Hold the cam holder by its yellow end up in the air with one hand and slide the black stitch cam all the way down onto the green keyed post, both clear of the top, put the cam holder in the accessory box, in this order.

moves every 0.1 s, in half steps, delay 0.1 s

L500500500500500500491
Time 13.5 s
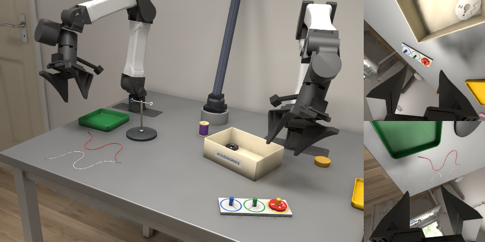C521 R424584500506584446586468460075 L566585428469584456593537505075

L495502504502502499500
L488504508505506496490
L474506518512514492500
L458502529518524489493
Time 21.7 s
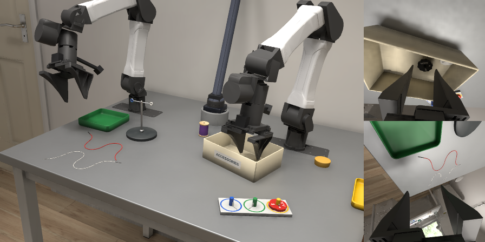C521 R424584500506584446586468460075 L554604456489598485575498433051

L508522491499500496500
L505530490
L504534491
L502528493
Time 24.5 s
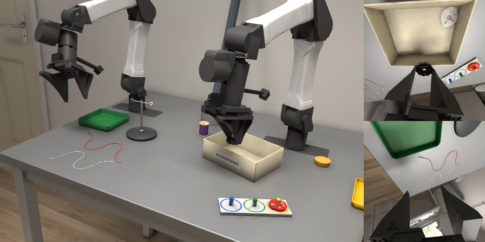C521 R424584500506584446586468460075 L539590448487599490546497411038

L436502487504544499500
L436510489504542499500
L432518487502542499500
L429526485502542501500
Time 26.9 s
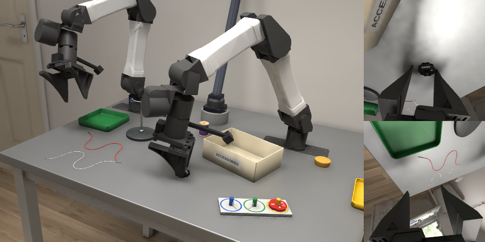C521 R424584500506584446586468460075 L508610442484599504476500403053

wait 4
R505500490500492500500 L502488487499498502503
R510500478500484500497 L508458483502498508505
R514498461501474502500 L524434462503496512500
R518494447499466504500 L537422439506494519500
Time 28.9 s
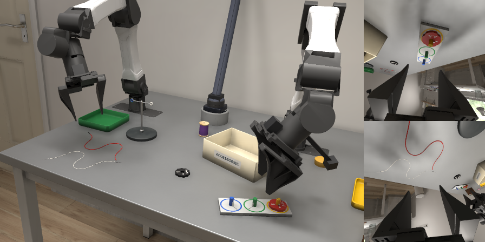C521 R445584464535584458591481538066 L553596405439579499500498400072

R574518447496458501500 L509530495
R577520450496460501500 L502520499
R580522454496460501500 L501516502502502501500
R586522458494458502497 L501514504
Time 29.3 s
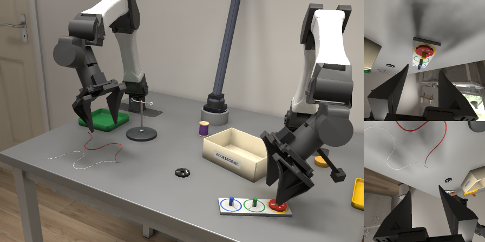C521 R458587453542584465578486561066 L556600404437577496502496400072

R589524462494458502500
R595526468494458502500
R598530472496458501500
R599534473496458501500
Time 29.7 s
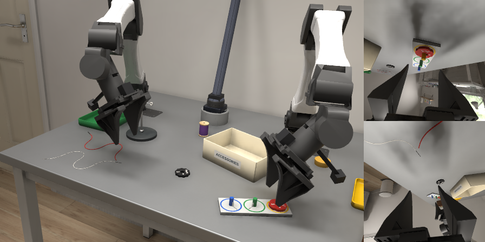C521 R474591446548583473559491580063 L556601404437577496502497400072

R601536475494458502500
R605538480492458500496
R604544486494460500500
R595548491494464500500
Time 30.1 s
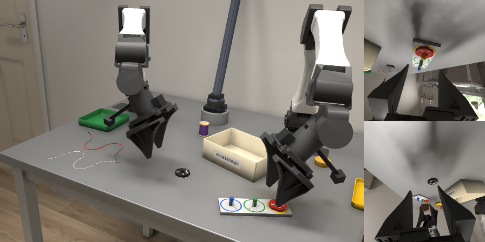C521 R493597441553583483536497593059 L556601404437577496502497400072

R572550498496472499500
R547544503499482498500
R528530502
hold
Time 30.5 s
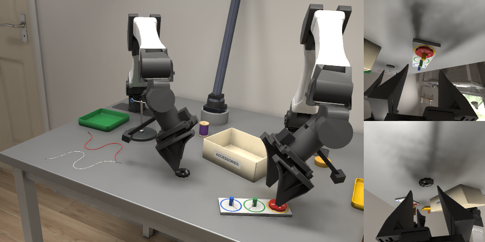C521 R506604441555583490518500598059 L556601404437577496502497400072

hold
R507518502
L499510504
L496518507502504501500
L495526510504506501497
R514522504505502496500 L495538512
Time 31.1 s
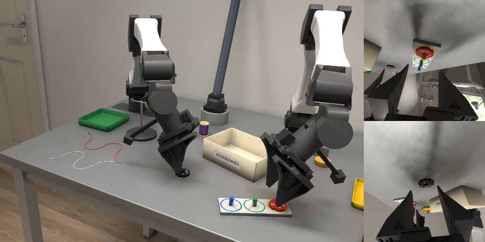C521 R507605441555583490518500598059 L556601404436577497501497400072

R521528506507504496497 L495544512502504501497
R521534508507506496500 L495544512502504501500
R519536509507504496500 L494536508502504501497
R515534508505502496497 L493528506
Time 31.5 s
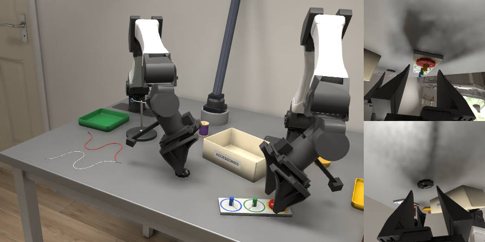C521 R509607441555583490521498598056 L556608406437577499500499400066

R510528505 L493522506
R507522504504500499497
R507520504 L493514506501504502497
R507522502504500499497
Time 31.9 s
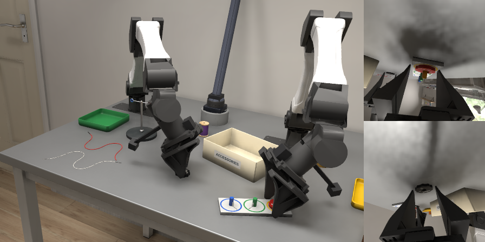C521 R510609442556582490522497598050 L556610406437577499500499400063

L494514508502504501497
R507522502502500499497
L493514506502502501497
R505522503502500499497
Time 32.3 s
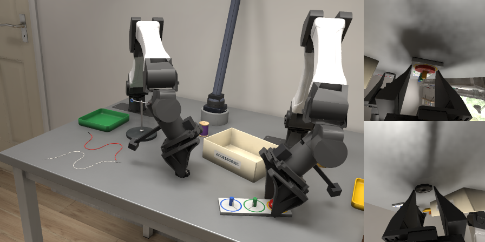C521 R510609442556582491522496597044 L556610406437577499500498400057

L493514506502502501497
R506522500502498499497
hold
R504518499500500500497 L493510504
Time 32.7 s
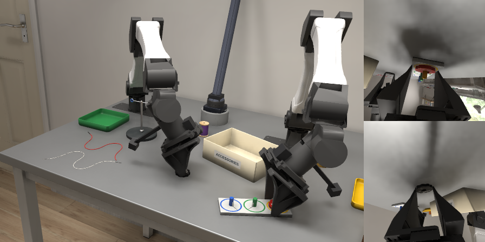C521 R510609442556582491522496597039 L556610406437577499500498400054

R500492494498504501500 L493486498496502501500
R493462490496508501500 L491460490493500504500
R487436483496520501500 L483432486493500510500
R481414478498532499500 L477406484491500519500
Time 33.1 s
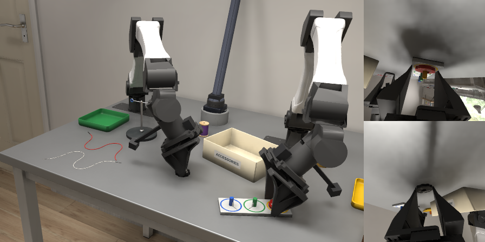C521 R509609442556583490525495597038 L556610406437577499500498400054

R479404477497540497500 L470398482488502531500
R479404477497542497500 L466406485486502539500
R481414478494542495500 L473426485488502537500
R482422480496542493500 L477444486488502531500
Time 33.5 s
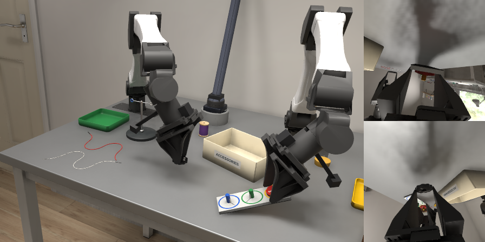C521 R506597439553582480546492589038 L554600406429571499500499400054

R482428482498542492500 L482456487488504522500
R482432482498542492500 L482458489487504518500
R484430482497542490500
R484426482495542489500
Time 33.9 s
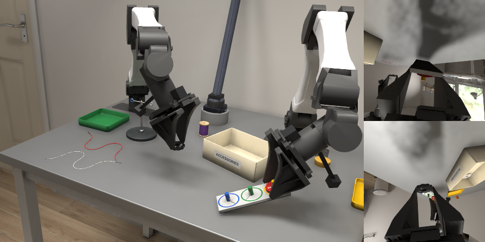C521 R504587437549581468567488573038 L554598405425566498501498400054

R484422482493540490500
R482422482492540488500
R483428484494540487500
R482436489496540485500
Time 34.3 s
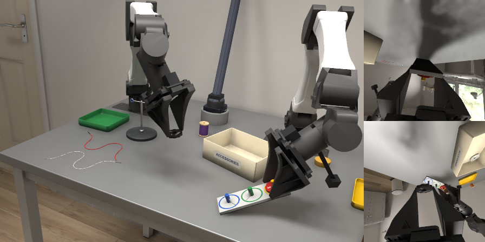C521 R502578435545579458583481553038 L554598405425566498501498400054

R485438490494538485500
R485438490494536485500
R488450493495528489500
R490464495496520493500
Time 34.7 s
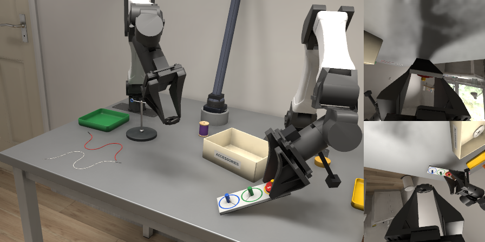C521 R500569434541575448591472531038 L554598405425566498501498400054

R492474494
hold
hold
R508484500494504500490 L482460489488504516490
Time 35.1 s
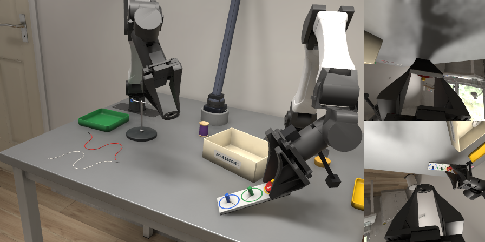C521 R500567434539574446592469524038 L554598405425566498501498400054

R526490503496504501490 L482460489488504516490
R542496507496508501490 L482460489488504516490
R557498509496512501500 L482458489
R568504511496516499500 L479448492
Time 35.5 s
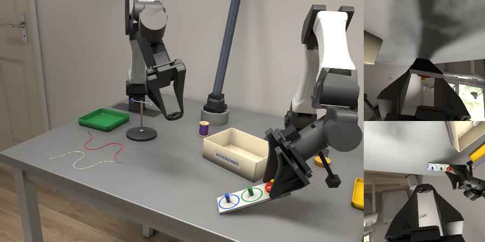C521 R504568435538574445593470522038 L554598405425566498501498400054

R568504511496516499500 L473436493489506514500
R563502515493516498500 L465420500488508516500
R556498513491514498500 L455406509487512518500
R541498511493510498500 L441406527490518522500
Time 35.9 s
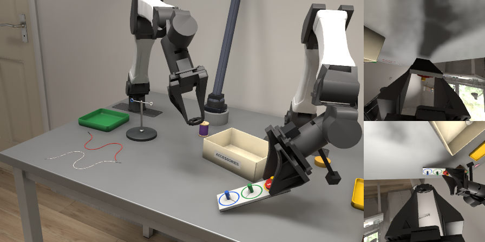C521 R517571437532574441594470513038 L553596407425566500499499400054

R526494505 L432412545492522521500
R513490502495504497500 L427422559494526521500
L427428565492526523500
L430436568493526525500
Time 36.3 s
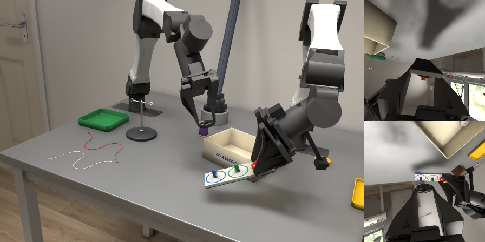C521 R522573439530574439595469510038 L544588415424564508489499401054

L433444571492526523500
L439452570494524523500
L448456563496522522500
L457458546498518521500
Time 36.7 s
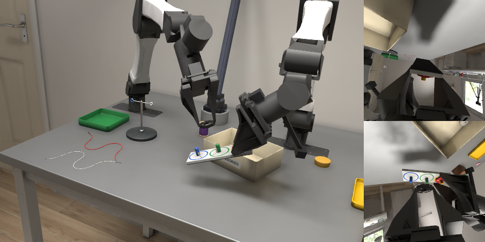C521 R522573439530574439595469510038 L535584428423561518474497403054

L465460529
L474462518495508520500
hold
hold
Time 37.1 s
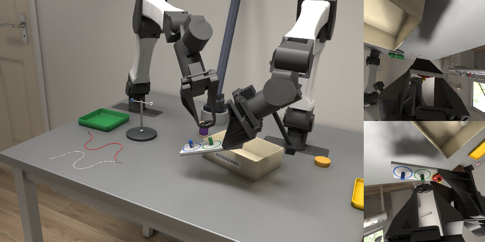C521 R522573439530574439595469510038 L532584434423560523469497405054

L476460505
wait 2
R503488497493504498500
R504490493493506496500
R509494487490510493500
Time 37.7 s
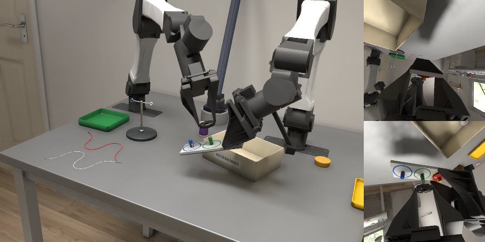C521 R522574439530573439595469509038 L532584434424560524469497405054

R513496482487512491500
R511514482492512494500
R509526487499508498500
R507524490
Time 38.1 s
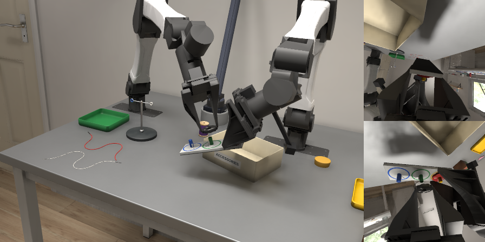C521 R524576436529570435594466505038 L532584434424560524469497405054

R506522492
hold
hold
hold
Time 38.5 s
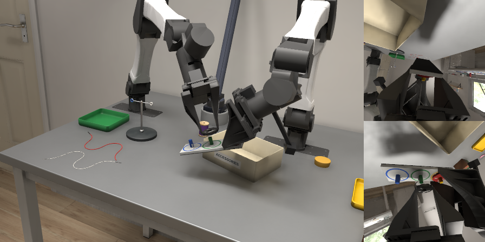C521 R524577435529569434594465504038 L532584434424560524469497405054

R504522499503494503500
R504524501504490505500
R507526502504490505500
R504524501503494503500
R502522501505496503500
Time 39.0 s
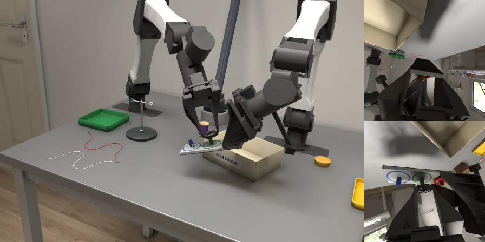C521 R524579436530571436594467507038 L532584434424560524469497405054

R506526505
R507534508509498502500
R510538512511496501500
R509534504508498500500
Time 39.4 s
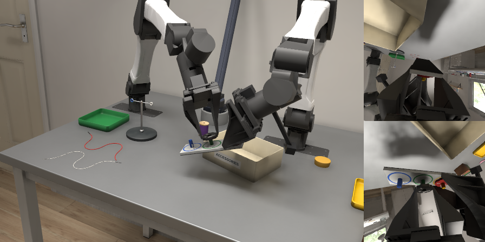C521 R525580436529571436594468508038 L532584434424560523469497405054

R507522494502500499500
R506516492
hold
hold
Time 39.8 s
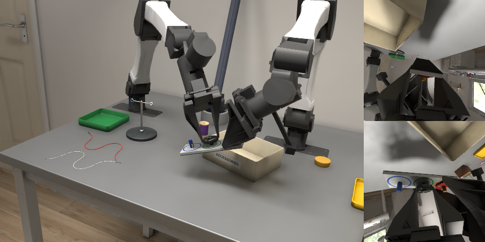C521 R525582435529572437594468507038 L532584434424560523469497405054

hold
R505500496495506497500
R506498498494510493500
R506514498496510495500
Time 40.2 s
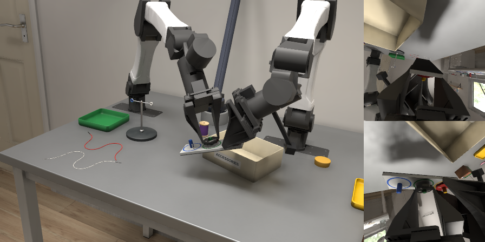C521 R525583435529572437594467506038 L532584434424560523469497405054

R505524496499504498500
R502524499501502502500
R502522499
hold
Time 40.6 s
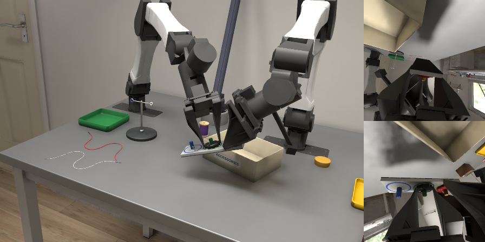C521 R526585435529571435594465504038 L533584433424561523469497405054

hold
R502522499503502503511
hold
hold
hold
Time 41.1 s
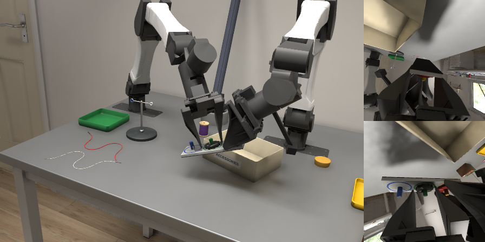C521 R526585435528571435594465503049 L533585433424562522469497405054

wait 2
R500504500500500500500
R493476498498500499500
R488450501497498497503
R483426507
R463414517495500497509 L476452505495506520500
R436414531495500497500 L482444501492506517500
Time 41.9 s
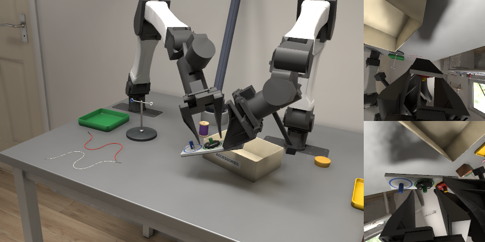C521 R523581436529572437594465503060 L532584434424561523469497405054

R417428543493500498508 L489432505487510514500
R415454550495498497500 L495416512482516511500
R430480547498498499507 L502410522479522506500
R454494536 L511416532476526503500
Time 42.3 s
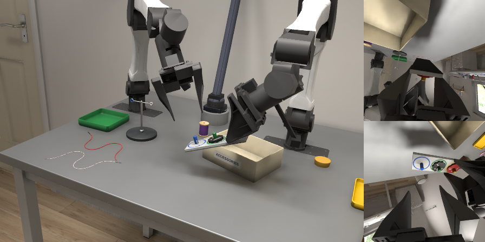C521 R508570443529569434593464503075 L535580436428565525464495407054

R476498524 L522428541477530500500
L528440546479532498500
L528454546480534497500
L529466548483534499500
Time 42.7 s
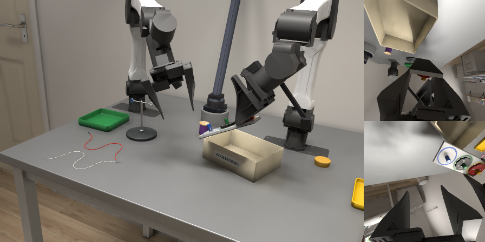C521 R504571447529571435594465503075 L543573443441575530446491416054

L525476545487532500500
L521486542488528501500
L511502532492522502500
L501514518499514504500
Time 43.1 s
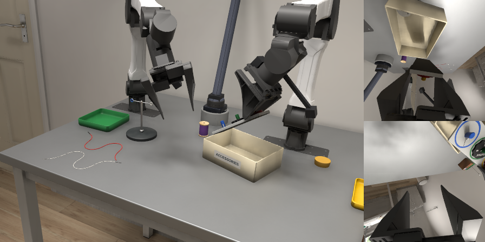C521 R504571447529571435594465503075 L550573450453581534430489429054

L495512510504508505500
L489502505
hold
L488494501
